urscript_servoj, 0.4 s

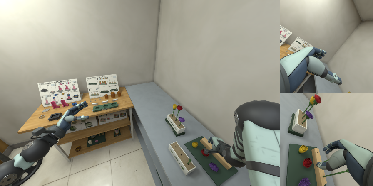R joints 127 6 -32 118 -22 39 -1, 499 -399 182, 20 -8 -98, 92 -33 22, 38, tips 12 14 105, 20 65 106, 5 65 105, -9 34 55. L joints 142 119 48 135 10 7 -16, 456 304 460, 56 -82 9, -81 -57 -14, 81, tips 13 10 103, 18 -89 104, 3 -89 105, -11 -90 102. Torso joints 833. Base. Camera 143 9 768, 84 8 -53, 10 -100 0
servoj([2.2167, 0.1080, -0.5513, 2.0562, -0.3807, 0.6737, -0.0149]) # right
rq_move(134) # right
set_thumb([0.012, 0.014, 0.105]) # right
set_index([0.020, 0.065, 0.106]) # right
set_middle([0.005, 0.065, 0.105]) # right
set_ring([-0.009, 0.034, 0.055]) # right
servoj([2.4843, 2.0719, 0.8333, 2.3640, 0.1700, 0.1219, -0.2744]) # left
rq_move(0) # left
set_thumb([0.013, 0.010, 0.103]) # left
set_index([0.018, -0.089, 0.104]) # left
set_middle([0.003, -0.089, 0.105]) # left
set_ring([-0.011, -0.090, 0.102]) # left
set_torso([0.833])
set_base([0.000, 0.000, 0.0000])

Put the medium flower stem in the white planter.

servoj([2.1619, 0.2668, -0.6347, 1.5586, -0.3784, 0.0737, 0.1180]) # right
rq_move(130) # right
set_thumb([0.012, 0.013, 0.105]) # right
set_index([0.020, 0.066, 0.106]) # right
servoj([2.4831, 2.0738, 0.8353, 2.3647, 0.1711, 0.1210, -0.2744]) # left
set_base([0.000, 0.000, 0.0001])
